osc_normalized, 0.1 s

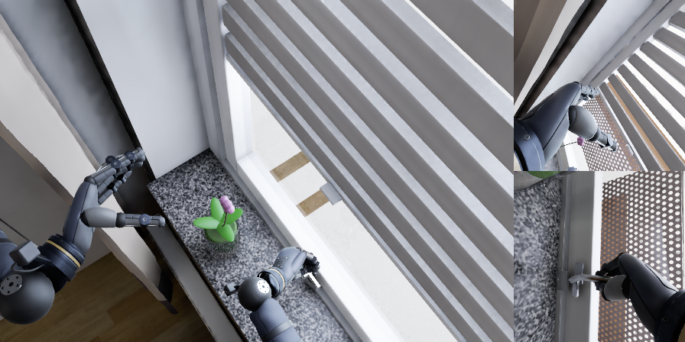R 469 -415 139, -1 -63 -78, 100 -3 2, 0, tips 15 51 120, 22 57 126, 4 50 123, -12 50 122, -28 52 110. L 422 -134 707, 45 -88 -16, -89 -45 0, 96, tips 15 12 123, 21 -106 124, 4 -106 125, -13 -107 122, -28 -104 102. Camera 133 -340 1427, 42 5 -91, 11 -99 -1

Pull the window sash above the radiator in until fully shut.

[-0.019, 0.020, 0.000, 0.001, 0.006, 0.003, 1.00, 0.000, 0.000, 0.000, 0.000, 0.000, 0.000, 0.000, 0.000, 0.000, 0.000, 0.000, 0.000, 0.000, 0.000, 0.000, 0.000, 0.000, 0.000, 0.000, 0.000, 0.000, -1.00, 0.000, 0.000, 0.000, 0.000, 0.000, 0.000, 0.000, 0.000, 0.000, 0.000, 0.000, 0.000, 0.000, 0.000, 0.000]
